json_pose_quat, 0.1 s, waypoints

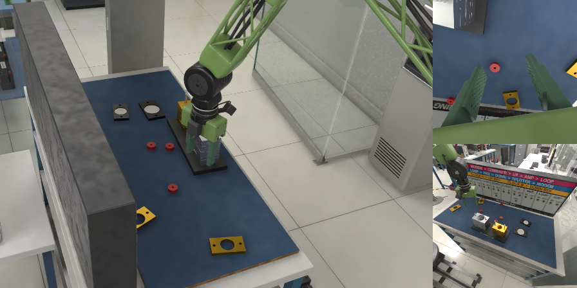R 850 47 131, 1 0 -100, -99 11 -1, 60. Base. Camera 313 914 973, 39 -69 -62, -83 -55 9
{"arm": {"position": [0.850, 0.047, 0.131], "rotation": [0.003, -0.669, 0.743, -0.002], "gripper": 0.060}, "base": [0.000, 0.000, 0.000]}

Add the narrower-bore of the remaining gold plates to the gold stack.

{"arm": {"position": [0.749, 0.120, 0.115], "rotation": [0.001, -0.524, 0.852, -0.001], "gripper": 0.061}, "base": [0.000, 0.001, -0.001]}
